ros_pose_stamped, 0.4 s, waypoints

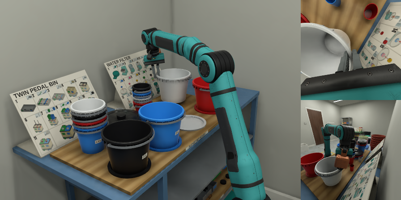R 768 -357 176, -9 -6 -99, 81 57 -11, 11. Camera -248 1043 722, 56 -74 -37, -80 -59 -4
pose: {position: {x: 0.7679, y: -0.3566, z: 0.1763}, orientation: {x: -0.459, y: -0.887, z: 0.050, w: 0.026}}
gripper: {position: 0.0111}

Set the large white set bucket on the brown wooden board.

pose: {position: {x: 0.7477, y: -0.3561, z: 0.3095}, orientation: {x: -0.613, y: -0.788, z: 0.046, w: 0.035}}
gripper: {position: 0.0073}
